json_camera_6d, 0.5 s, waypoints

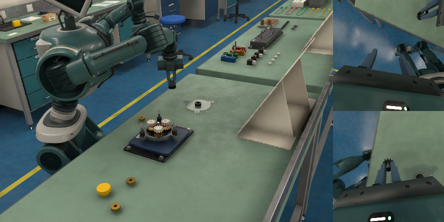R 24 -129 1524, 8 83 55, 100 -6 -5, 13. L -91 -299 1621, 25 89 38, -38 45 -81, 61. Base. Camera 669, -6 -88 -46
{"right": {"position": [0.024, -0.129, 1.524], "rotation": [0.013, -0.556, 0.831, 0.997, -0.056, -0.053], "gripper": 0.013}, "left": {"position": [-0.091, -0.299, 1.621], "rotation": [0.892, -0.061, -0.448, -0.377, 0.447, -0.811], "gripper": 0.061}, "base": [0.000, 0.000, 0.000]}

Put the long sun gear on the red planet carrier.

{"right": {"position": [0.016, -0.167, 1.467], "rotation": [-0.002, -0.554, 0.832, 0.998, -0.057, -0.035], "gripper": 0.009}, "left": {"position": [-0.091, -0.299, 1.621], "rotation": [0.892, -0.061, -0.448, -0.377, 0.447, -0.811], "gripper": 0.061}, "base": [0.000, 0.000, 0.000]}
